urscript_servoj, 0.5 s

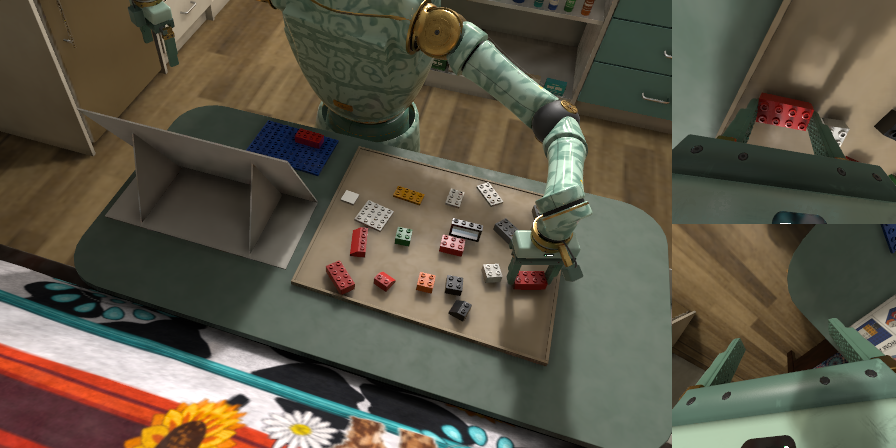R joints 139 74 -90 124 -120 134 -157, 455 -332 184, 0 0 -100, 35 94 0, 110. L joints 57 73 -18 75 117 -127 -114, 513 615 27, -1 0 -100, 50 -86 0, 62. Torso joints 90. Base. Camera 1272 590 957, -56 -31 -77, -50 87 2
servoj([2.4269, 1.2882, -1.5715, 2.1593, -2.0977, 2.3475, -2.7424]) # right
rq_move(0) # right
servoj([0.9877, 1.2782, -0.3078, 1.3012, 2.0410, -2.2250, -1.9980]) # left
rq_move(110) # left
set_torso([0.090])
set_base([0.000, 0.000, 0.0000])

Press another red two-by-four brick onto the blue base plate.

servoj([1.1291, 1.3889, -0.4176, 1.5306, 2.3212, -2.3908, -1.7216]) # left
rq_move(133) # left
